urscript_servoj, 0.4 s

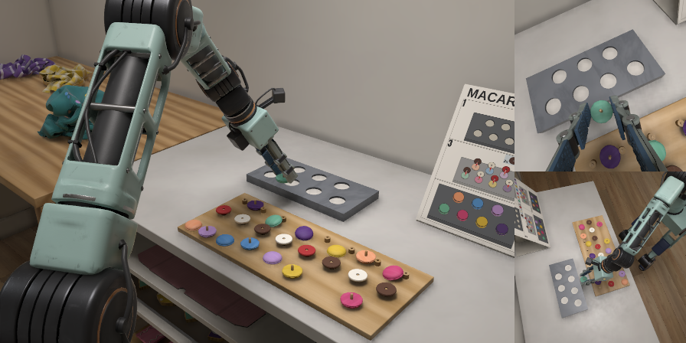R joints -14 43 4 81 -41 38 -109, 720 95 888, 48 -24 -84, -44 -90 0, 35. Torso joints 274. Camera -259 -383 1421, 78 43 -44, 47 -88 -3
servoj([-0.2388, 0.7466, 0.0713, 1.4160, -0.7196, 0.6691, -1.8945])
rq_move(191)
set_torso([0.274])

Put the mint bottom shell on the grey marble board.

servoj([-0.2499, 1.0057, 0.1648, 0.9497, -0.6841, 0.8188, -2.0899])
rq_move(205)
